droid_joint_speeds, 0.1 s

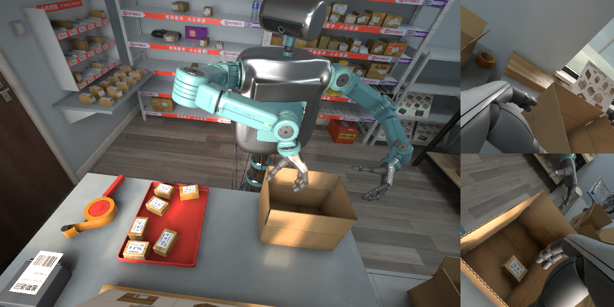R joints 108 31 -108 105 98 -57 -9, 428 -85 273, 4 -31 -95, 19 94 -30, 84, tips 15 -3 125, 21 97 126, 4 96 126. L joints 7 66 -22 104 129 -39 17, 413 239 228, -14 -96 -26, -96 6 27, 96, tips 15 12 123, 21 -106 124, 4 -106 126. Torso joints 458. Base. Camera 864 -359 797, -74 15 -66, 14 99 6

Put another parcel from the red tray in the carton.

[-0.05, 0.76, 0.01, 0.30, 0.21, -0.14, -0.61, 0.00, 0.000, 0.000, 0.000, 0.000, 0.027, -0.004, 0.000, 0.000, 0.000, 0.00, -0.02, 0.00, -0.03, 0.00, -0.02, -0.02, 0.00, 0.000, 0.000, 0.000, 0.000, 0.000, 0.000, 0.000, 0.000, 0.000, 0.005, 0.000, 0.000, 0.00]
